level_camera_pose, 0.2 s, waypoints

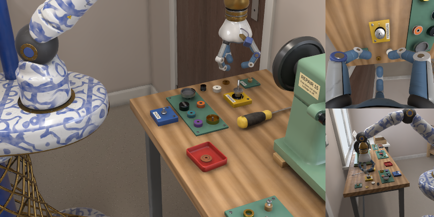R 188 648 1258, 1 100 0, -96 1 27, 41, tips 0 -29 132, 25 14 133, -25 14 133. Base. Camera 738, -1 53 85, 100 3 0
R547662565501600500404501527041t500500500i500500500m500500500 B500500500

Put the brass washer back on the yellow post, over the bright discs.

R546662573501600500416501554041t500501500i500499500
